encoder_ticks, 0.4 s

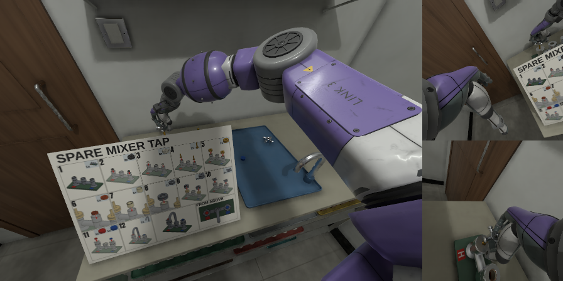R joints 129 19 -123 67 104 -34 17, 672 -49 135, 0 0 -100, 87 50 0, 10, tips 18 29 107, 18 64 108, 6 45 63, -10 42 56. L joints 101 79 -39 130 84 -96 47, 401 291 319, 0 0 -100, -100 0 0, 96, tips 15 12 123, 21 -106 124, 4 -106 125, -13 -107 122. Torso joints 442. Base. Head -24 41. Camera 159 -35 484, 69 -31 -66, -41 -91 0
3515,2260,644,2807,3234,1660,2239,10,18,29,107,18,64,108,6,45,63,-10,42,56,3199,2951,1606,3533,3009,956,2583,96,15,12,123,21,-106,124,4,-106,125,-13,-107,122,442,0,0,2048,1773,2514

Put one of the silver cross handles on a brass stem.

3511,2257,638,2808,3225,1667,2253,0,18,32,105,18,58,105,6,45,63,-10,43,56,3199,2951,1606,3533,3009,956,2583,96,15,12,123,21,-106,124,4,-106,125,-13,-107,122,442,0,0,2048,1773,2514
